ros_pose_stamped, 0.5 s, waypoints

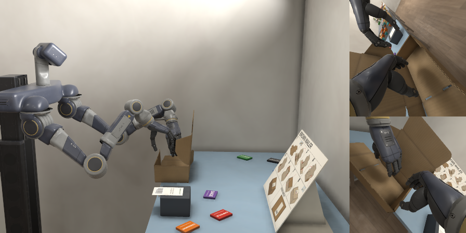R 590 -49 1010, 9 3 -100, 94 32 9, 52, tips 15 13 124, 21 80 125, 4 80 125, -12 81 121, -28 83 109. L 639 90 951, 28 -2 -96, 7 100 0, 86, tips 15 3 125, 21 -98 126, 4 -98 125, -12 -99 122, -27 -97 106. Base. Camera 728 -1708 1486, -5 98 -20, 100 5 -1
right_pose: {position: {x: 0.5900, y: -0.0491, z: 1.0103}, orientation: {x: 0.582, y: 0.812, z: 0.037, w: 0.027}}
right_gripper: {position: 0.0523}
right_thumb: {thumb_x: 0.0149, thumb_y: 0.0131, thumb_z: 0.1242}
right_index: {index_x: 0.0214, index_y: 0.0804, index_z: 0.1254}
right_middle: {middle_x: 0.0036, middle_y: 0.0805, middle_z: 0.1250}
right_ring: {ring_x: -0.0122, ring_y: 0.0811, ring_z: 0.1211}
right_little: {little_x: -0.0276, little_y: 0.0830, little_z: 0.1091}
left_pose: {position: {x: 0.6393, y: 0.0902, z: 0.9514}, orientation: {x: 0.035, y: 0.989, z: -0.005, w: 0.143}}
left_gripper: {position: 0.0859}
left_thumb: {thumb_x: 0.0150, thumb_y: 0.0028, thumb_z: 0.1251}
left_index: {index_x: 0.0210, index_y: -0.0983, index_z: 0.1259}
left_middle: {middle_x: 0.0038, middle_y: -0.0979, middle_z: 0.1254}
left_ring: {ring_x: -0.0124, ring_y: -0.0990, ring_z: 0.1215}
left_little: {little_x: -0.0272, little_y: -0.0975, little_z: 0.1059}
base: {forward: 0.0000, left: 0.0000, turn_left: 0.000}

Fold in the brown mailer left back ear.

right_pose: {position: {x: 0.5964, y: -0.0327, z: 0.9975}, orientation: {x: 0.514, y: 0.857, z: 0.023, w: 0.017}}
right_gripper: {position: 0.0656}
right_thumb: {thumb_x: 0.0148, thumb_y: 0.0059, thumb_z: 0.1243}
right_index: {index_x: 0.0214, index_y: 0.0876, index_z: 0.1254}
right_middle: {middle_x: 0.0036, middle_y: 0.0882, middle_z: 0.1250}
right_ring: {ring_x: -0.0124, ring_y: 0.0882, ring_z: 0.1211}
right_little: {little_x: -0.0277, little_y: 0.0903, little_z: 0.1085}
left_pose: {position: {x: 0.6258, y: 0.1277, z: 0.9765}, orientation: {x: -0.087, y: 0.988, z: -0.007, w: 0.125}}
left_gripper: {position: 0.0763}
left_thumb: {thumb_x: 0.0150, thumb_y: -0.0014, thumb_z: 0.1246}
left_index: {index_x: 0.0208, index_y: -0.0927, index_z: 0.1257}
left_middle: {middle_x: 0.0039, middle_y: -0.0906, middle_z: 0.1254}
left_ring: {ring_x: -0.0124, ring_y: -0.0908, ring_z: 0.1215}
left_little: {little_x: -0.0277, little_y: -0.0947, little_z: 0.1070}
base: {forward: -0.0002, left: 0.0000, turn_left: 0.000}
